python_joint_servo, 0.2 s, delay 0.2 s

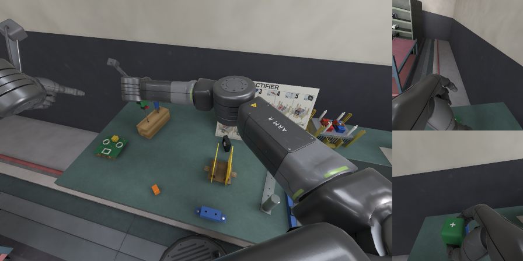R joints 88 -2 -97 55 -146 66 -42, 696 65 253, 57 42 -71, 64 -76 7, 37, tips 15 18 124, 23 70 125, 7 71 125, -10 43 56, -22 42 51. L joints 83 52 -67 118 -144 95 -44, 541 250 381, 69 -33 -65, -42 -91 1, 54, tips 15 1 125, 15 -92 126, 6 -43 72, -10 -40 64, -21 -39 58. Torso joints 387. Base. Head -16 47. Camera 59 -14 632, 66 -19 -73, -27 -96 0
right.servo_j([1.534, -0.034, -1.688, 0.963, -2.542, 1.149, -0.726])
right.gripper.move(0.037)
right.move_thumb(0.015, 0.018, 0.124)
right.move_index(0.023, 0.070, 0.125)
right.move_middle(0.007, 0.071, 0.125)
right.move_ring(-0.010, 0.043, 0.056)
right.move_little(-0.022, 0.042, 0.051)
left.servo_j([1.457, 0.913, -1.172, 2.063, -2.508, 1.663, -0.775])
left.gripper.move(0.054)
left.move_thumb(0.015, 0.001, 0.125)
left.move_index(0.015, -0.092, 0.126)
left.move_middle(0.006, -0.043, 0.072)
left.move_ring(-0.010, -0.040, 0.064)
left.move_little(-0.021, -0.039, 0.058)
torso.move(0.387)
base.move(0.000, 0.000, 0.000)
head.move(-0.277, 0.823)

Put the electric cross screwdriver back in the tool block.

right.servo_j([1.504, -0.040, -1.706, 0.950, -2.567, 1.129, -0.701])
right.gripper.move(0.022)
right.move_thumb(0.017, 0.042, 0.119)
right.move_index(0.023, 0.062, 0.123)
right.move_middle(0.006, 0.058, 0.121)
right.move_little(-0.021, 0.042, 0.051)
left.move_thumb(0.015, 0.000, 0.125)
left.move_index(0.015, -0.093, 0.126)
left.move_middle(0.006, -0.043, 0.073)
left.move_ring(-0.010, -0.040, 0.065)
head.move(-0.276, 0.822)
